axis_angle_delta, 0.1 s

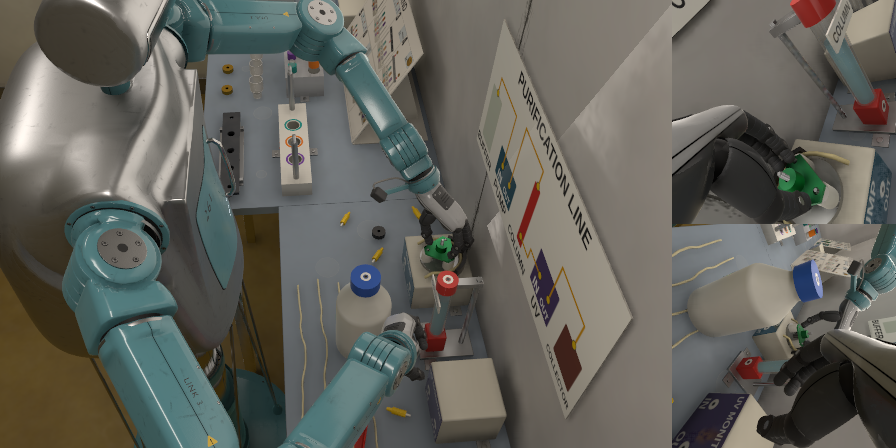R 430 -202 179, 47 -4 -88, 8 100 0, 36, tips 15 21 125, 21 72 126, 4 71 125. L 526 65 127, 3 -3 -100, -79 62 -4, 35, tips 15 -21 124, 21 -71 126, 4 -71 126. Base. Camera 252 -710 1146, 6 64 -77, 100 -8 1

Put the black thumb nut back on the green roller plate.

right thumb: 0.0 0.0 0.0; index: 0.0 0.0 0.0; middle: 0.0 0.0 0.0
left position: 0.0 0.0 0.0; gripper: 5.6; thumb: 0.0 1.0 0.0; index: 0.0 -1.0 0.0; middle: 0.0 -1.2 0.0
